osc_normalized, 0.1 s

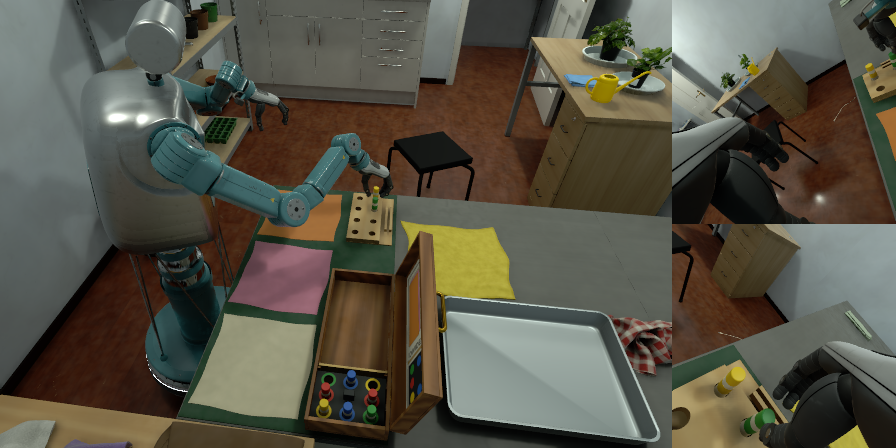R 645 -179 93, 0 0 -100, 95 -32 0, 28, tips 15 26 124, 21 68 125, 4 68 125. L 426 173 227, 9 0 -100, -100 4 -9, 70, tips 15 -4 125, 21 -89 126, 4 -89 125. Base. Camera 32 -1121 927, 34 68 -66, 90 -44 0

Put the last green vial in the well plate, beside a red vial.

[0.001, 0.002, -0.024, 0.005, -0.004, 0.000, 0.42, 0.000, 0.000, 0.000, 0.000, 0.000, 0.000, 0.000, 0.000, 0.000, 0.000, 0.000, 0.000, 0.000, 0.000, 0.000, -0.46, 0.000, 0.000, 0.000, 0.000, 0.000, 0.000, 0.000, 0.000, 0.000, 0.000, 0.000, 0.000]
